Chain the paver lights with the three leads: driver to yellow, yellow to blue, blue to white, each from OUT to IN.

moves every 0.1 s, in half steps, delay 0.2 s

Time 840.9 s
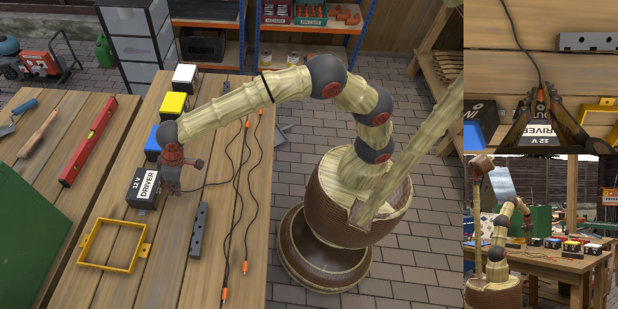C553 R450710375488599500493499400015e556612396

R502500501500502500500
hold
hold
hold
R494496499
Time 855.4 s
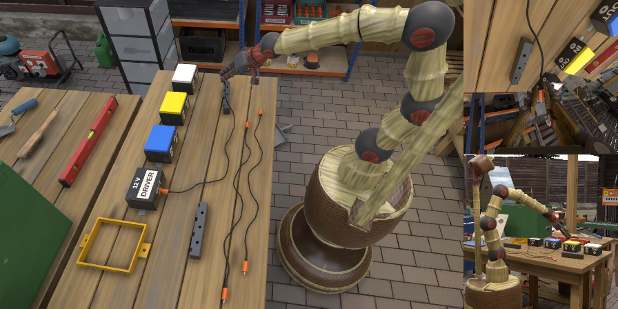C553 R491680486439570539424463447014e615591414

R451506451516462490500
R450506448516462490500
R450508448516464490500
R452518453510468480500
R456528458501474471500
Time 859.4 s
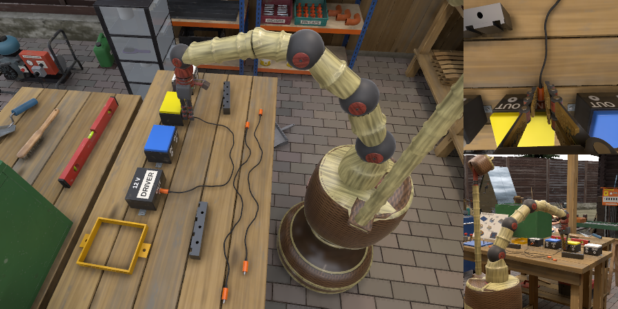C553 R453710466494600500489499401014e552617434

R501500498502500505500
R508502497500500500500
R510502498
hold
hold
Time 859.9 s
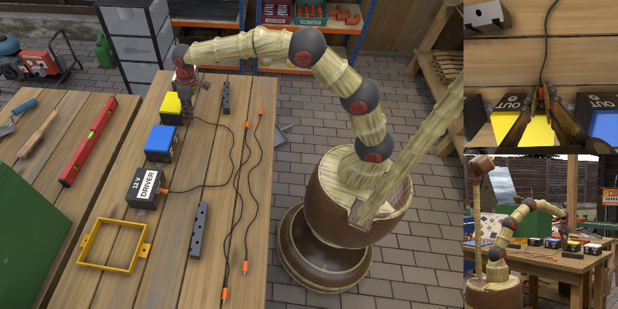C553 R453710466492600501489500401014e553616434

R508502497501500498515
hold
hold
hold
hold
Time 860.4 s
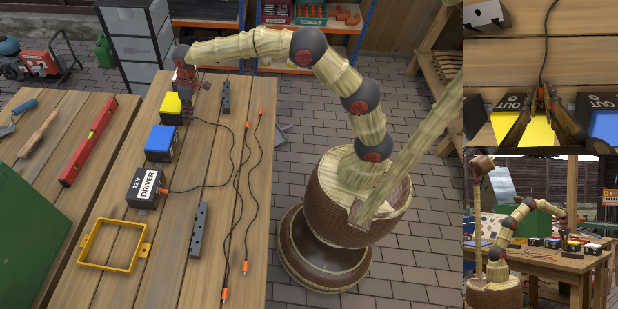C553 R453710466491600501489500401014e554615433

hold
hold
hold
R503492499
R505486498500504500500
R505478498502508505500
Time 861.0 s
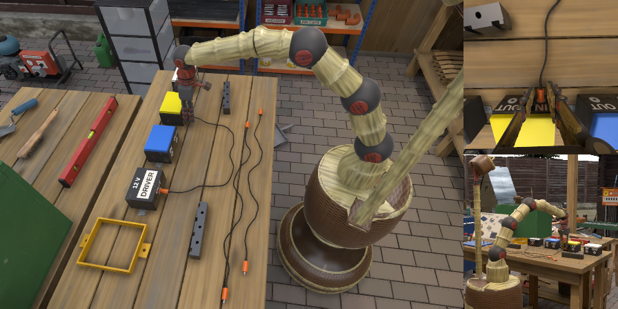C553 R454711466492600501489500401029e554615433

R506472496502516514500
R508464497504522522517
R511456496506524528500
R513454496507524530500
R519452494506522532500
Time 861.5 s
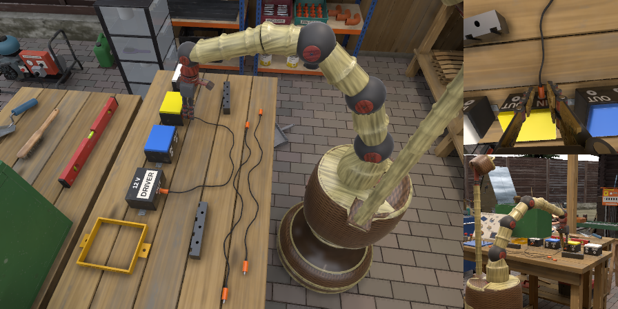C553 R455706466484599503480500402029e561610431

R526454493503522533500
R535458493503522535500
R543468490503522535500
R548480489501520534500
R551488488499520533500
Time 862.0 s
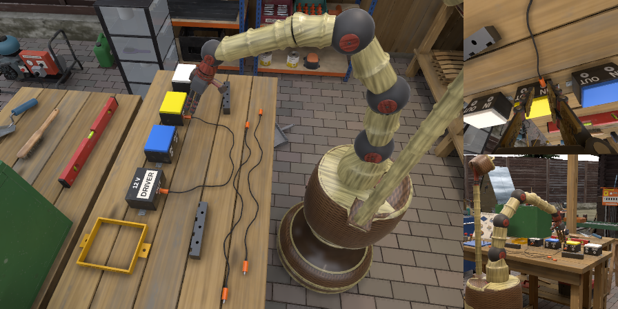C553 R461695465456589514459494409036e586597423

R552494490495522531500
R553496489492524525500
R553500489485528517500
R553500489478530512500
R553500489476530508500
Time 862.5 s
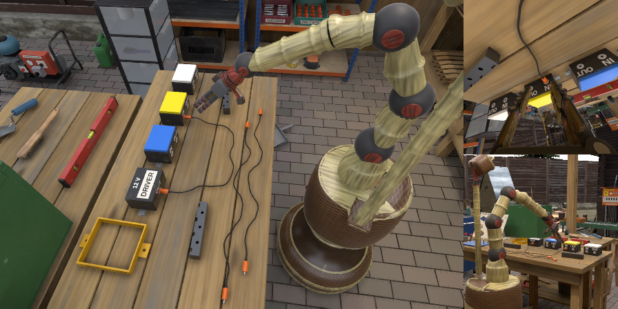C553 R474693462438576521446478419046e604593417

R553498489476530508500
R553498489476532508500
R556500488477532506500
R556500488477532506500
R555502489477528497500
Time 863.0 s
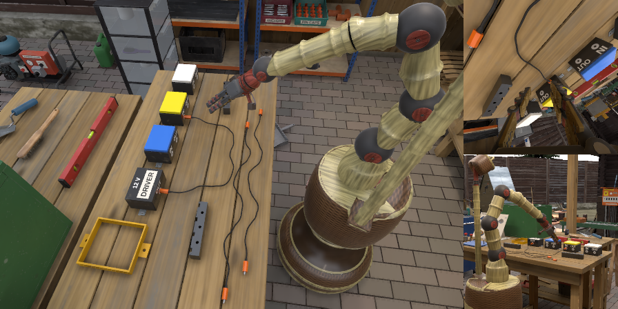C553 R487694460438575522429458443046e615591413

R553504489478526486500
R552506490479522476500
R552508490481522470500
R549508491481522470500
R544510489484522470500
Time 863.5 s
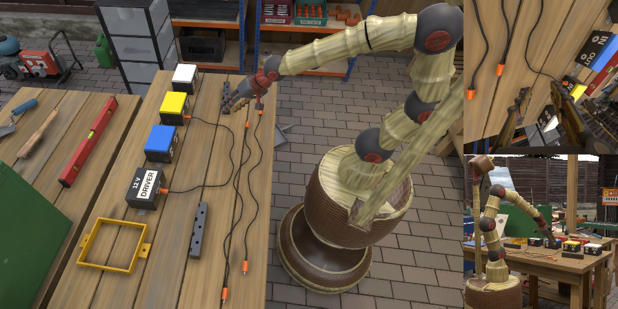C553 R499696458448583521417456467046e621590411

R539512490484522470500
R533512492484522470500
R530512495485522468500
R522508496487524469500
R516506495490524470500
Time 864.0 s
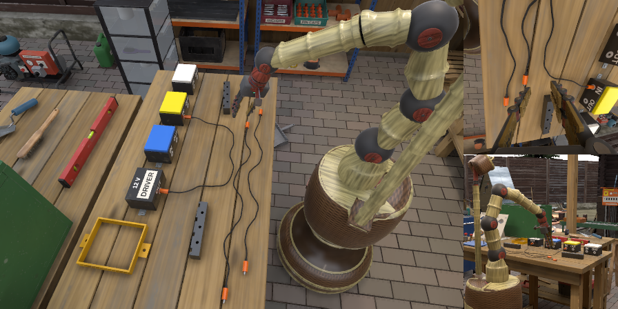C553 R510699456477596515403478492046e613590414

R513506496490522475500
R509504496494518481500
R508500497496512489500
R504500496500508496500
R506500496
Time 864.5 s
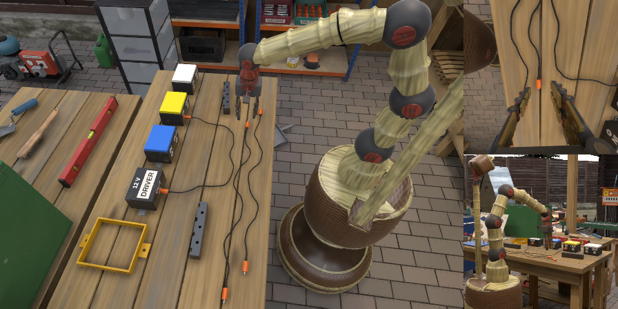C553 R514701455499600509401498510046e604591417

R504500497500502500500
hold
hold
hold
hold
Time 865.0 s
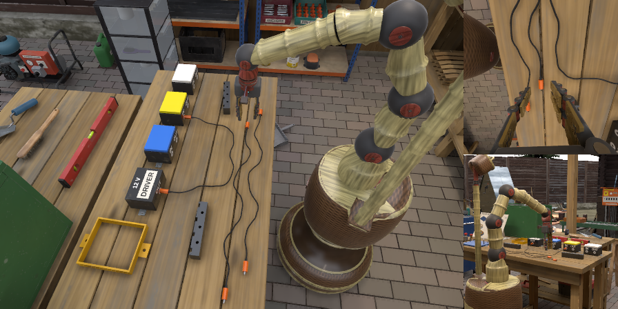C553 R514701455501600509401500514046e603591417

hold
hold
hold
R502498501
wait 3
R502512496500500500483
R501530494
R503550495
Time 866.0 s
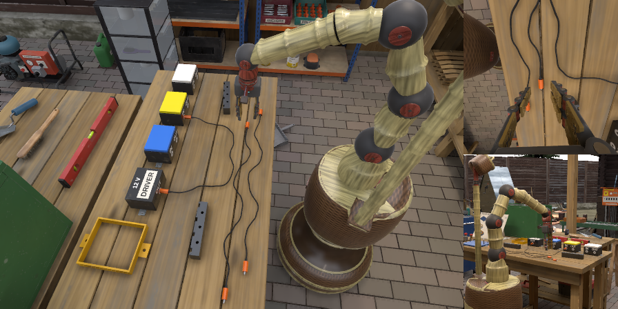C553 R514702455501600509401500514046e603591417

R502554496
R503550499
R502538501
R502526501
R503516499
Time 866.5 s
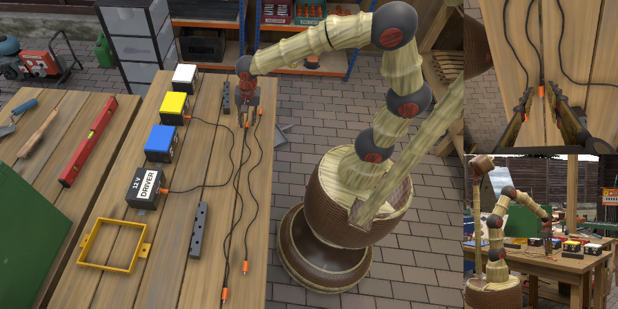C553 R514713455502600509401501514029e598593419

hold
hold
hold
R501498498499498502471
hold
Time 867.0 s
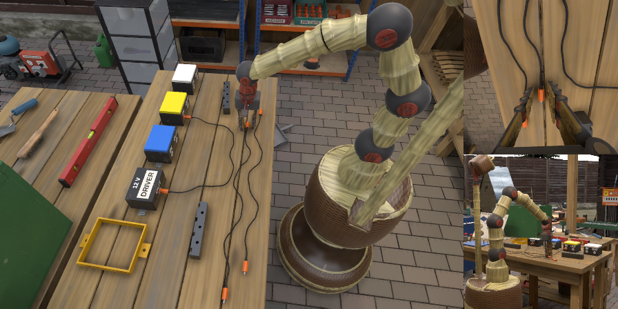C553 R515717455501600509401500514029e597594419

R501498498500500500500
R501496498
hold
hold
hold
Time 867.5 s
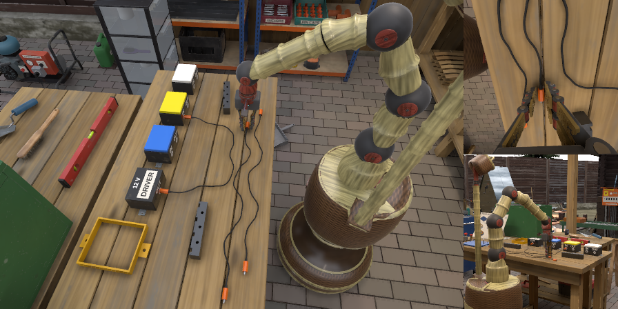C553 R514717455501600508401500513016e597594419

hold
hold
hold
hold
hold
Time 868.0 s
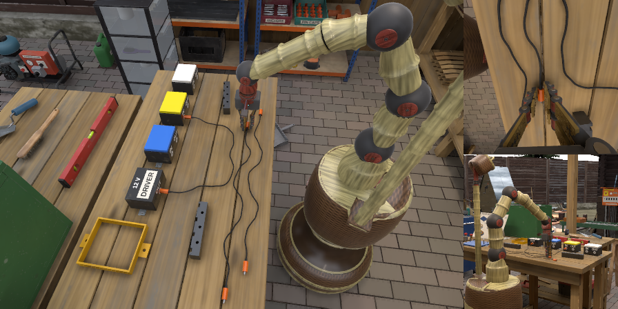C553 R515717455501600508401500513015e597594419

R500490500500498500500
R497482501501496503500
R495470502503490508500
R495464502506482514500
R492454503511478523500
R489448504512478529500
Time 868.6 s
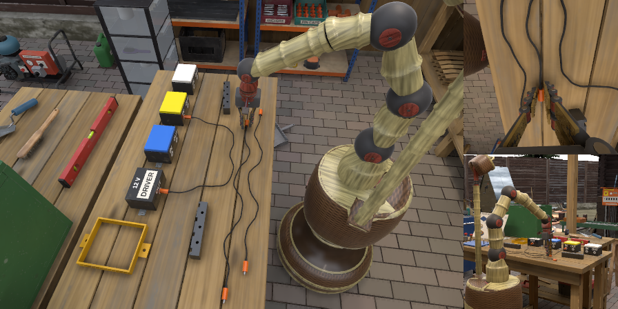C553 R514713456497600509400497509014e599593419

R486438506513478531500
R485436508516478530500
R485434508516480530500
R482434509519480530500
R479434510519480530500
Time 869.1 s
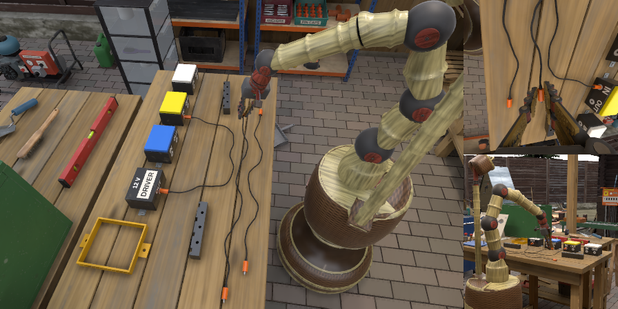C553 R510699457468593518406470486014e619590411

R476438512520480528500
R472442515521482529500
R467446521523482530500
R461460525524480523500
R453474530526478515500
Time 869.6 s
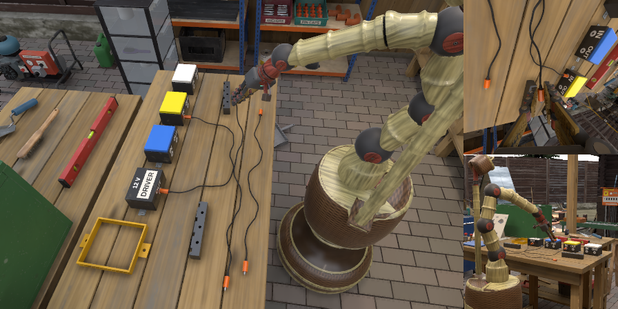C553 R504685461445580525418454466014e629590407

R448490532527476505500
R448500532527474496500
R450504533528472489500
R450506533529474488500
R450508533528474489500
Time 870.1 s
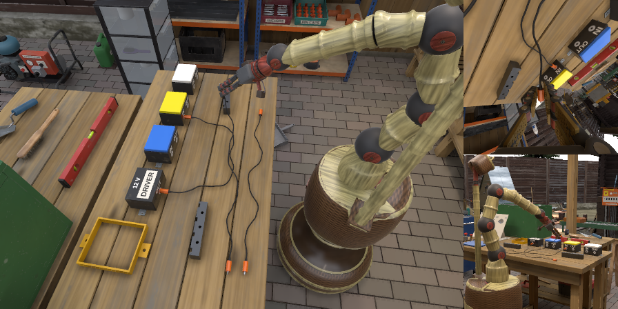C553 R491682468434570528431459441014e624590410

R448508532528474489500
R450510533525474486500
R452514529522474482500
R456524525513476475500
R461536520504480470500
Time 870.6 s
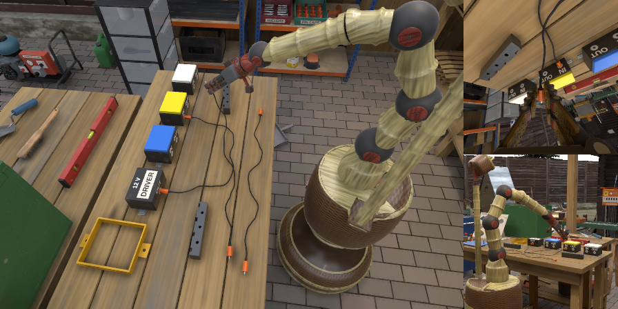C553 R477685478437572529445485418014e606592418

R467546517497482465500
R471552512497482467500
R477554506495482466500
R481554502495482466500
R487548500494480468500
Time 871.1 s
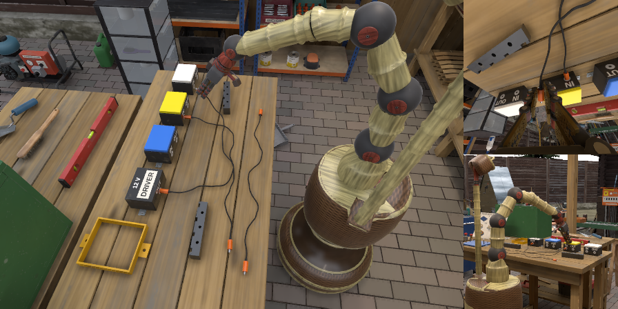C553 R468697482455587519458498409014e586597428

R489546499492480467500
R491536500491480469500
R494532499489480468500
R496522498489478472500
R499516497491480478500
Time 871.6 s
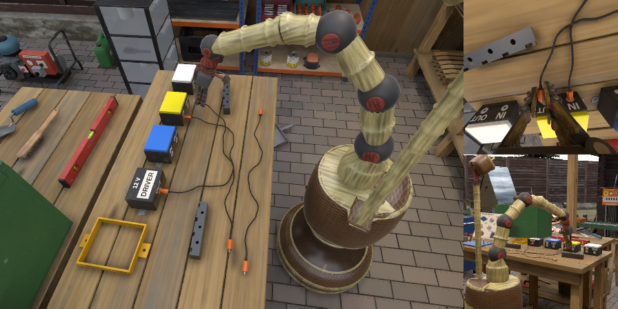C553 R465707482477597508473502404014e571605434

R499508497496486487500
R500506496499490493500
R500502496
R499500497500496500500
R501498498
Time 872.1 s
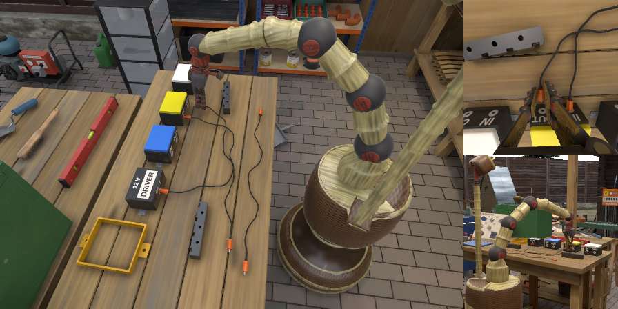C553 R464711482491600501486500401014e561612439

hold
R501498498
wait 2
R492496498501500498500
R480496499
R473498500501498498500
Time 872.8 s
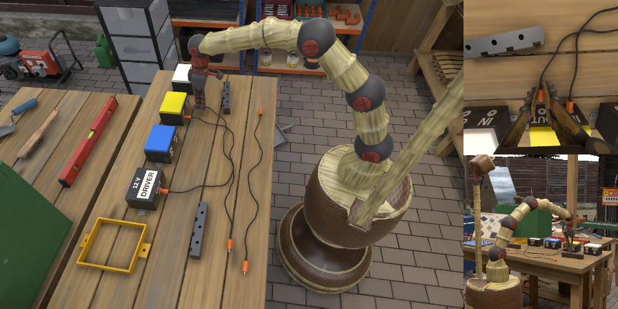C553 R464711482491600501487500401014e561612439

R475500501
R481496502
R487494500
R487494500
R485496499501500503500
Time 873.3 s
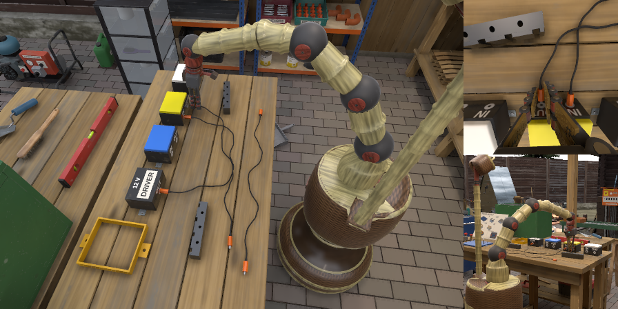C553 R459711483492600501488500401014e556616441

R479496501
R477494502500500504500
R471494503
R471492503501500507500
R469490504
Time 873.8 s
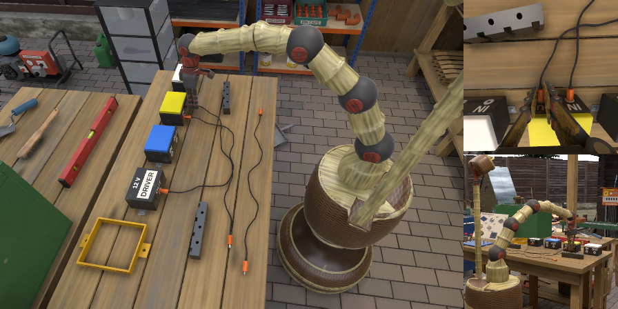C553 R456711483492600501488500401014e553618441

hold
R477492502
R487494500503500508500
R496498500502500505500
R504500497503500504500
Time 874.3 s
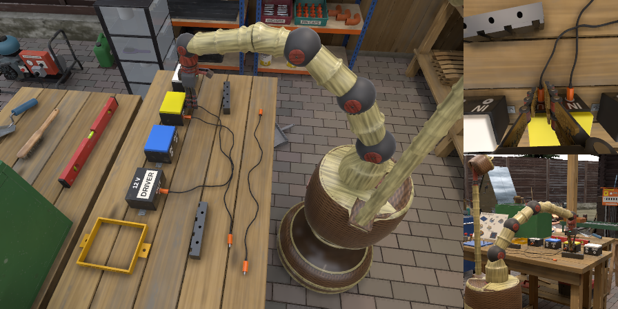C553 R456711483494600500488499401014e551620442

R505500498
hold
hold
R504498497500500500514
hold
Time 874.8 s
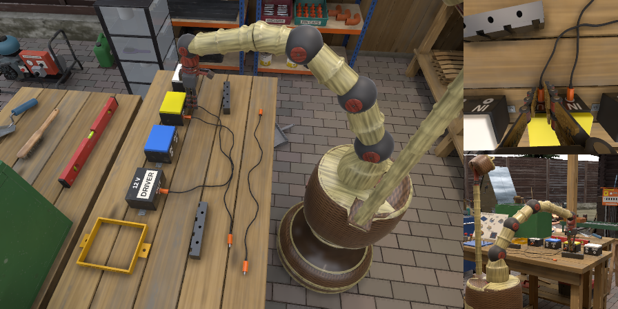C553 R456711483492600501489500401014e554618441

hold
hold
hold
R503498499
hold
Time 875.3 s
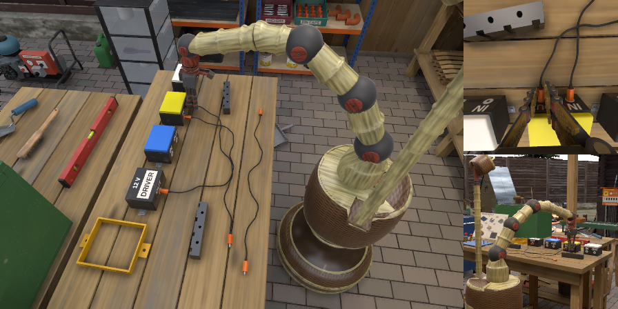C553 R456711483492600501489500401018e554618441

hold
R502488496500502500500
R504472493500504500500
R506448488502508505500
R508430479506516514500
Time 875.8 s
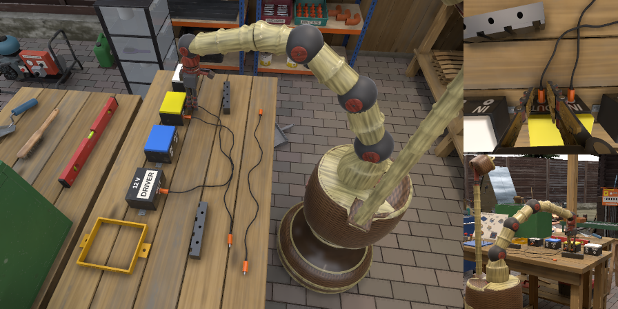C553 R456710483492600501488500401029e555617441

R514422464508522524517
R518430442508522529500
R519452422506522532500
R519474409505520534500
R519492404503520535500
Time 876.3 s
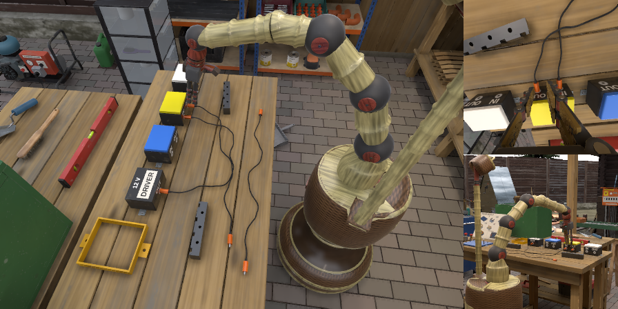C553 R459696477479597507475501403029e568606433

R520496403500520536500
R521496401495518536500
R523496402493516537500
R523496402489516535500
R523498402484516532500
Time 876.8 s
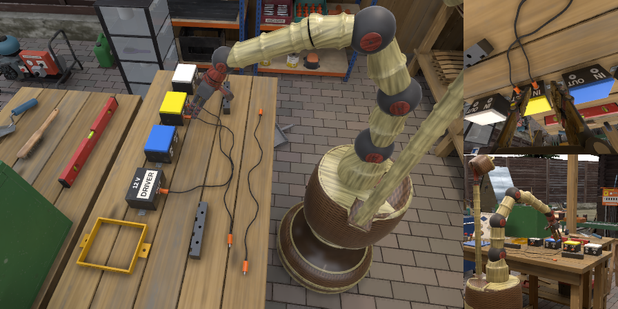C553 R465694451450585515457490410046e594594417

R523498402478516527500
R523500402470516516500
R523498402464516509500
R524498400462518503500
R525500401462518501500
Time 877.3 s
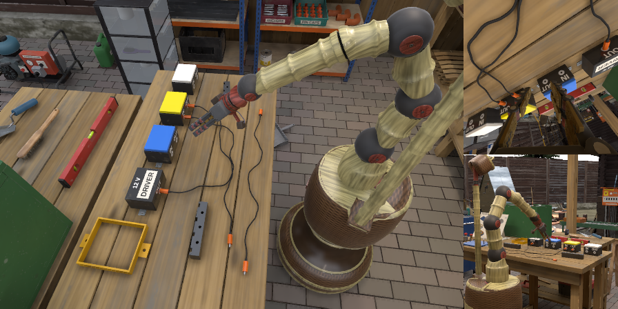C553 R470694430434574511450468419046e606593412

R524498400462516501500
R524500400462516501500
R524498400461516498500
R525498398463516493500
R525498398466516487500
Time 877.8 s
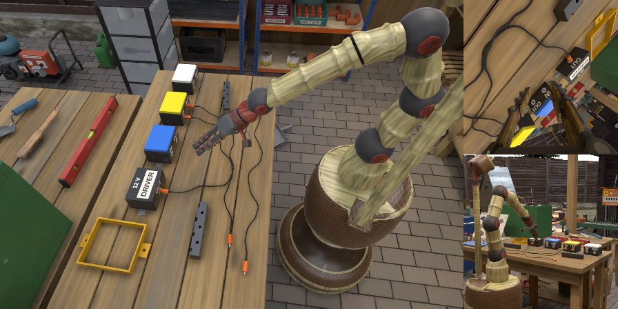C553 R476694406433574497441444442046e612592409

R525500398471516481500
R526502399479516471500
R525500401487514464500
R525500403493514461500
R526500404495516462500
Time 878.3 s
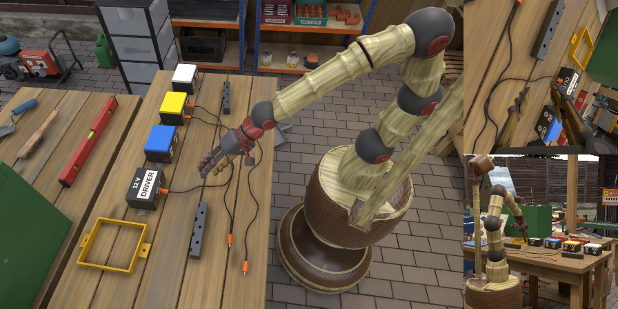C553 R483695382441580487426441467046e612591407

R527502402499518462500
R529504403501520462500
R528510404505520464500
R527512406506520465500
R527514411509520464500
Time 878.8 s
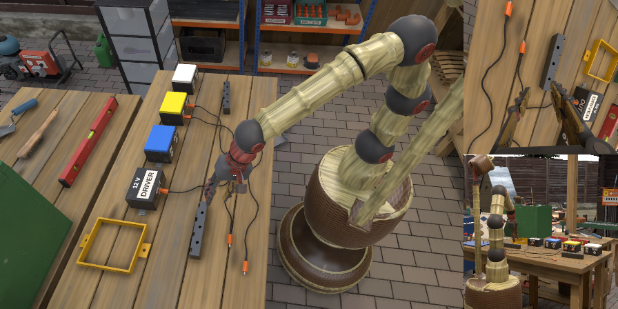C553 R490696355471595494406470483046e596593397

R525514419512520468500
R523516433512520472500
R517512448510516480500
R513508466505512489500
R508504479502508496500
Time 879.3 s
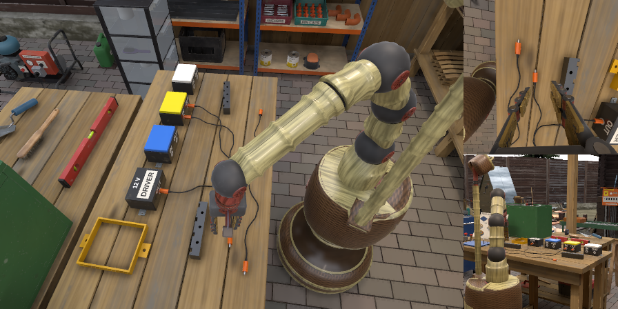C553 R495700337495600505400495497046e583599385

R505500489
R503500495
hold
R503498499
hold
